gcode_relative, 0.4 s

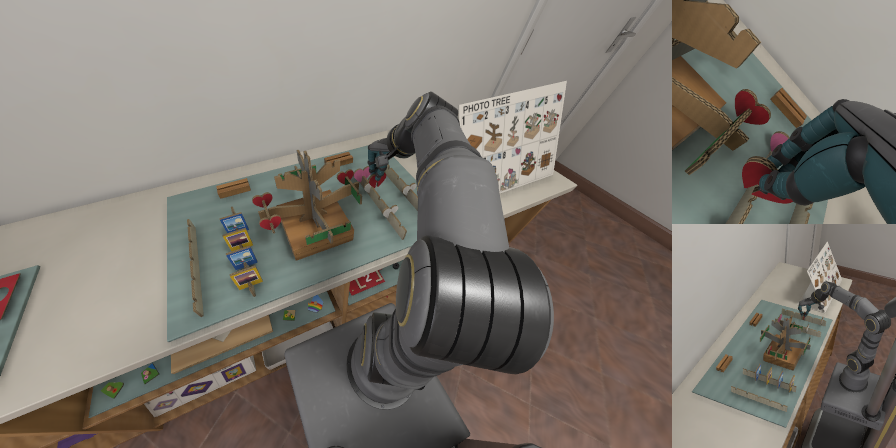R 405 -148 188, 0 -1 -100, 100 2 0, 2, tips 13 31 105, 17 46 106, 4 47 106. Base. Head -23 51. Camera 9 129 577, 58 -25 -78, -39 -92 0

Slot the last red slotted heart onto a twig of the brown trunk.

G91 G1 X0.5 Y30.0 Z-5.2 A0.2 B-0.3 C0.4 S0.0
